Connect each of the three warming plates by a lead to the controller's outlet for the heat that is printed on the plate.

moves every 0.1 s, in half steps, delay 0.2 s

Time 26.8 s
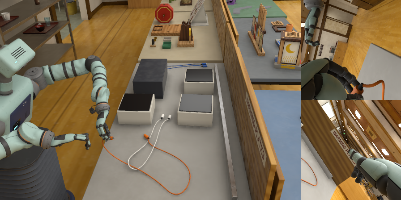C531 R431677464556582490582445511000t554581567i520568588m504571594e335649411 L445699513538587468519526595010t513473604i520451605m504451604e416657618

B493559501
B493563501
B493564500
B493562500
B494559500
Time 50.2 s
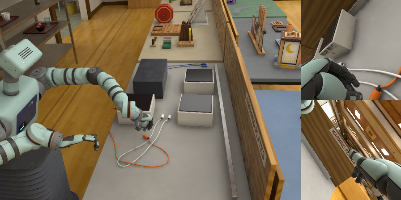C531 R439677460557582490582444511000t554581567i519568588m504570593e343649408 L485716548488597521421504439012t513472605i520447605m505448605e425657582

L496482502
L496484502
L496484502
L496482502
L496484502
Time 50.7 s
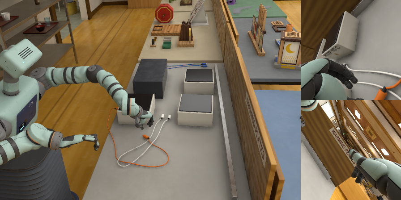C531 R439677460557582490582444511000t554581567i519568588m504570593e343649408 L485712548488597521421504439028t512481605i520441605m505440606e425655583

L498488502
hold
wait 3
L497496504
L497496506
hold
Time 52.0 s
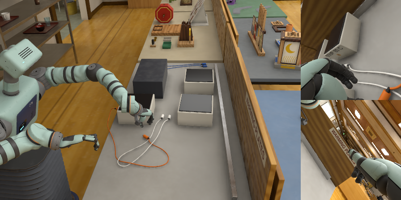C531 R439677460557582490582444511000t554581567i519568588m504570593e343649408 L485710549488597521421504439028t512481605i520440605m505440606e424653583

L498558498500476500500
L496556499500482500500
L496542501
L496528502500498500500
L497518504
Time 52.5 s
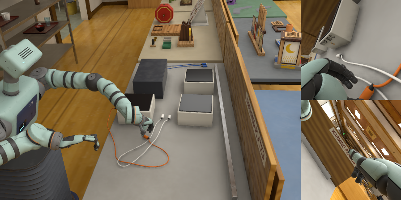C531 R439677460557582490582444511000t554581567i519568588m504570593e343649407 L484723548484597519432503427028t512481605i520440605m505440606e423664575

L496510502
L496504502
hold
L496504502498500500500
Lt500496500i500502500m500503500
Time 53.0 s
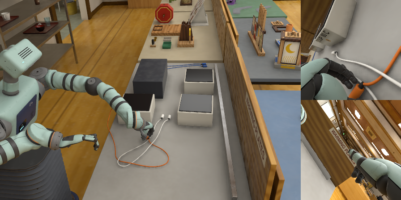C531 R439677460557582490582444511000t554581567i519568588m504570593e343649407 L484728548484597519433504426028t512481605i520440605m505440606e423667573

Lt500494500i500504500m500506500
Lt500494500
Lt500495500i500504500m500506500
Lt500495500i501500500m500506500
Lt500495500m500506500
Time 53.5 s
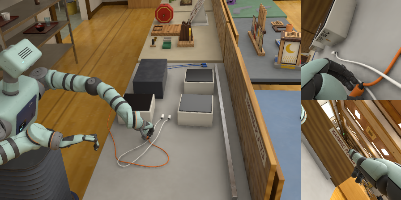C531 R439677460557582490582444511000t554581567i519568588m504570593e343649407 L485728548485597519433504426021t512476605i520441605m505445606e423667574

Lt500498499i500501500m500502499
Lt501489496i500507499m500506497
Lt502479492i499512498m499511495
Lt503474489i499515496m499514493
L494500501t502477490
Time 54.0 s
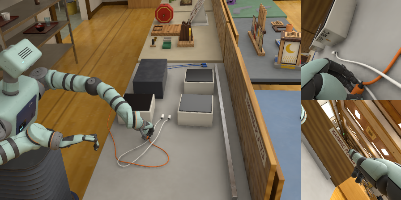C531 R439677460557582490582444511000t554581567i519568588m504570593e343649407 L485728548485597519433504426015t513472604i520441605m506449606e423667574

L494492499
L494478501
L496462502
L496452502
L495456505
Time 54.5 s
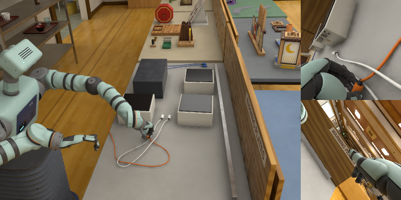C531 R439677460557582490582444511000t554581567i519568588m504570593e343649407 L484727547484597519433503426010t515469604i520445605m506448606e423666574

L497466504
hold
L496494502
L496496502
hold
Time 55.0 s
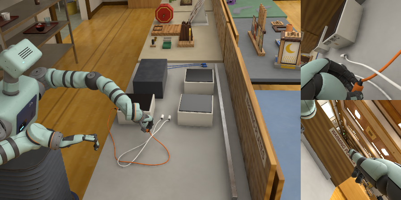C531 R439677460557582490582444511000t554581567i519568588m504570593e343649408 L484718548484597518433503426010t515469604i520445605m506448606e423661576

hold
L492494501500508500500
L490492497502518500500
L485488494502530502500
L481486492504542501500
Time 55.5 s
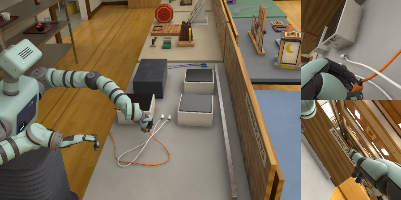C531 R439677460557582490582444511000t554581567i519568588m504570593e343649408 L484717547484597519431503428010t515469604i520445605m506448606e424660577

L479484491504546501500
L476484489504548501500e503480536
L476484489504552501500
L476482489504554501500
L474482489504552499500
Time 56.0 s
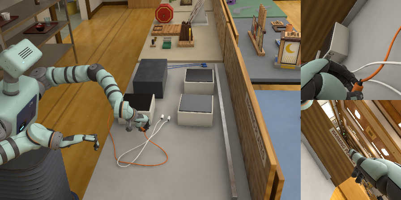C531 R439677460557582490582444511000t554581567i519568588m504570593e343649408 L480714545493596528409505460010t515469604i520445605m506448606e425654587

L474482489504552499500
L476484489504550499500
L479484491504548499500
L479484491504548498500
L477484491504550498500
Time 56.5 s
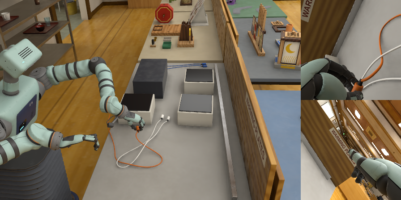C531 R439677460557582490582444511000t554581567i519568588m504570593e343649407 L474710541509594532401506510010t515469604i520445605m506448606e425651600

L477482491504552498500
L475484491504552498500
L475484491503552496500
L477482491501552496500e491502539
L477484493501552496500e490500535
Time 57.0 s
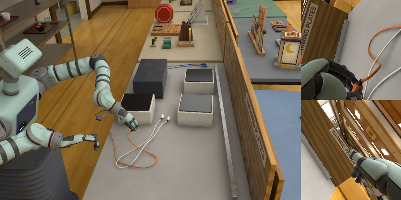C531 R439677460557582490582444511000t554581567i519568588m504570593e343649407 L469706538527592527417507555010t515469604i520445605m506448606e424652611

L479484493501550496500
L479484493499548496500
L479482493499550496500
L477484493501552496500
L477484493501552496500
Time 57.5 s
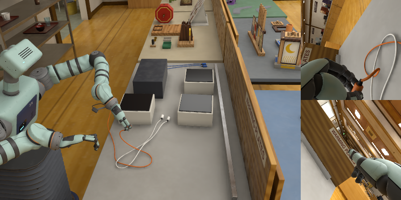C531 R439677460557582490582444511000t554581567i519568588m504570593e343649408 L463702534541590512453509588010t515469604i520445605m506448606e421652622

L479482493499554496500
L479482493498554496500
L479482493498552496500
L481484492497548494500
L476482489497542494500
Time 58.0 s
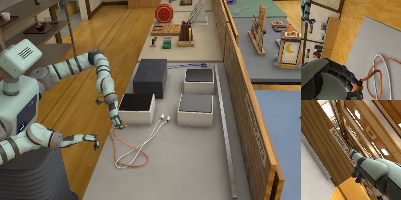C531 R439677460557582490582444511000t554581567i519568588m504570593e343649408 L458698531545589490502510599010t515469604i520445605m506448606e418652628

L474480487498536496500
L476480487500524498500
L481484490500512500500
L487490496
hold
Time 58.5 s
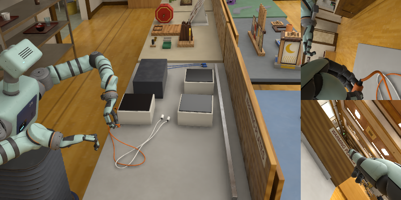C531 R439677460557582490582444511000t554581567i519568588m504570593e343649408 L452694527542587472537511592010t515469604i520445605m506448606e419656628

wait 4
L498496500
hold
hold
hold
B499503500
B494512500
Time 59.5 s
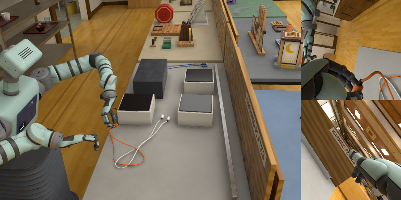C531 R439677460557582490582444511000t554581567i519568588m504570593e343649408 L450693526541587472539511591010t515469604i520445605m506448606e419656628

B488525500
B483537500
B479546500
B477552500
B476553500
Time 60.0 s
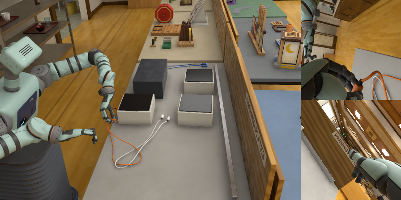C531 R435677473557582490582444511000t554581567i519568588m504570593e340649418 L446693539541587472539511591010t515469604i520445605m506448606e415656639

B477551500
B479546500
B483537500
B488526500
B494514500
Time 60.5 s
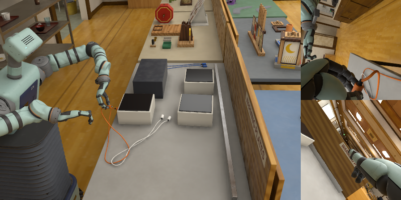C531 R426676502557582490582444511000t554581567i519568588m504570593e330649447 L437693569541587471539512591010t515469604i520445605m506448606e407656667

B498507500
B501509500
B502518500
B503528500
B504537500
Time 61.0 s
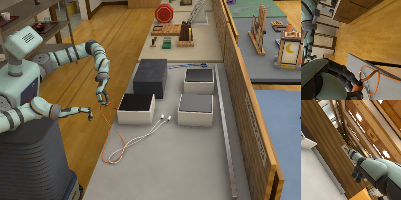C531 R425677508557582491582444510000t554581567i519568588m504570593e328649457 L436693575541587472539511591010t515469604i520445605m506448606e405656677

B505544500
B505551500
B506557500
B506561500
B506564500
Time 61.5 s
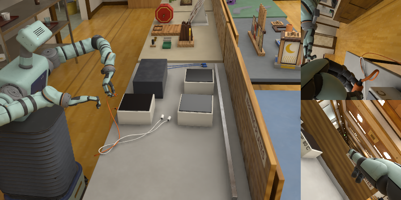C531 R430677533557582490582444511000t554581567i519568588m504570593e334649478 L442693599541587472539511591010t515469604i520445605m506448606e409656698

B507567500
B507568500
B507566500
B506564500
B506561501
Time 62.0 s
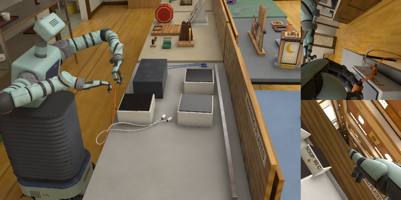C531 R439677569557582490582444511000t554581567i519568588m504570593e341649513 L450693635541587472539511591010t515469604i520445605m506449606e418656733

B506556501
B505550500
B504543500
B503535500
B503527500
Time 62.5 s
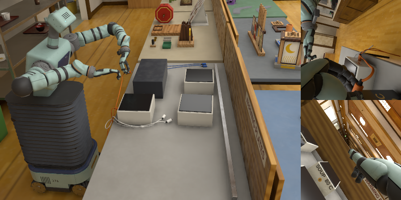C531 R446677600557582490582444511000t554581567i519568588m504570593e349649545 L457693666541587471539512591010t515469604i520445605m506449606e425656765

B502518500
B501508500
hold
hold
hold
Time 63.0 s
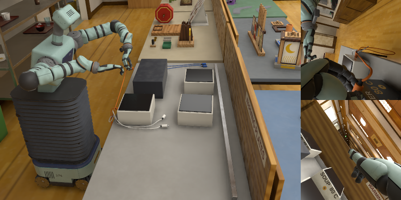C531 R448677611557582490582444511000t554581567i519568588m504570593e352649557 L460693677541587471539512591010t515469604i520445605m506449605e428656778

hold
hold
hold
hold
hold
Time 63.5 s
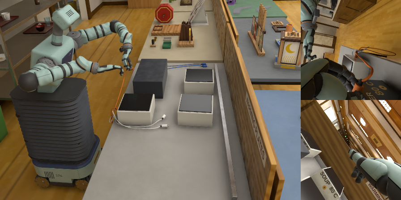C531 R448677610557582490582444511000t554581567i519568588m504570593e352649557 L460693676541587472539511591010t515469604i520445605m506449605e428656778

hold
hold
hold
Lt500477489m499513494
hold
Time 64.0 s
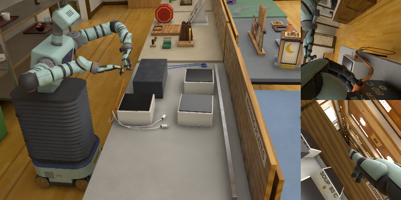C531 R448677610557582490582444511000t554581567i519568588m504570593e352649557 L460693676541587472539511591010t515469604i520445605m506449605e428656778

hold
hold
hold
R508500513502500502500 L493504505502500502500
R522502528504502503500 L485512510505500505500
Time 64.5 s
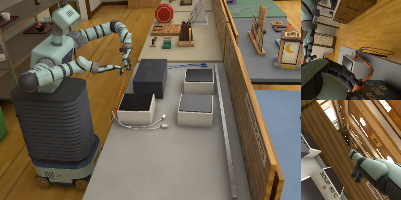C531 R448677610557582490582444511000t554581567i519568588m504570593e352649557 L460693676541587472539511591010t515469604i520445605m507449606e428656778

R540506545509504507500 L478526515509500509500
R556512561513504508500 L468538520512500513500
R561514571513504510500 L465544523514500514500
R564512575513504510500 L463546523516500516500
R564510577515504508500 L470546520516500516500
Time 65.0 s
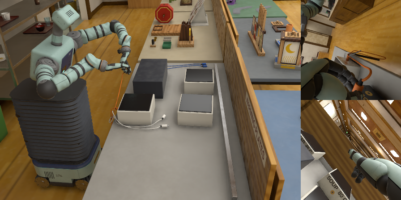C531 R459680621551586496586449504000t554581567i519568588m504570593e370661559 L454700680534592479538507592010t515469604i520445605m507449606e427656779

R564512575515504508500e591528563 L484542514514500514500
R564514573515504508500 L501536508511500511500
R564514573515504508500 L514528502507500507500
R566512572515504508500 L514518500504500503500
R566512572517504508500 L508508499
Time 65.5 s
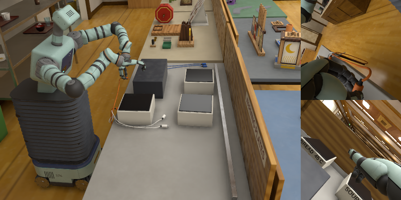C531 R477684642542590506591458494000t554581567i519568588m504570593e397671575 L450713684522597491537500593010t515469604i520445605m507449606e428659777

R563514571517506508500 L504502499500500500500
R563512571515506508500
R565512570517504508500
R565514568517504506500 L496496501
R558514561513504504500
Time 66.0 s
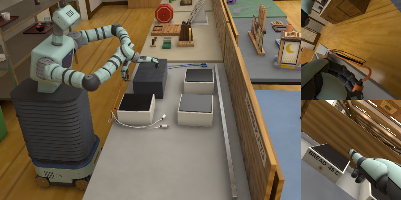C531 R495689662533593518594469485000t554581567i519568588m504570593e413674597 L452715684521598492537500593010t515469604i520445605m507449606e429661776

R549516552510504503500e520494576
R533522534
R516526516504502498500
R506522503
R502516498
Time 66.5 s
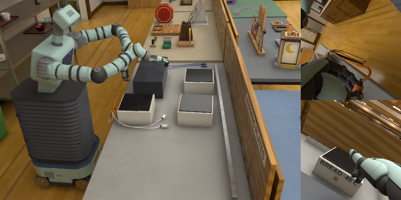C531 R508695677529592525595476480000t554581567i519568588m504570593e420674618 L452715684521597492537500593010t515469604i520445605m507449606e429661776

R498508496
hold
hold
hold
R498506500500498500500 L506502499500500498500t500473486i498513496m497515493
R500516500 L514506498499498496500
